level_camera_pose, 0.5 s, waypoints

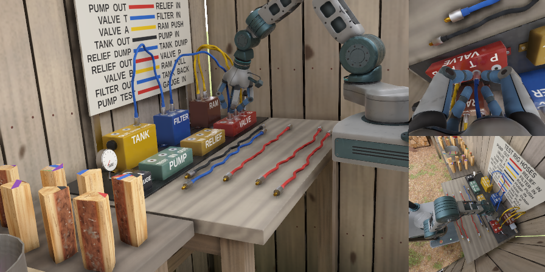R 81 341 1695, -24 93 27, -97 -25 1, 33, tips 0 -26 158, 26 0 158, 0 26 157, -28 0 158. Base. Camera 445, -2 26 97, 100 7 0
R520585674476593527403475501033t500500500i500500500m500500500r500500500 B500500500

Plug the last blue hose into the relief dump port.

R531579666482597514403484481033r501500500
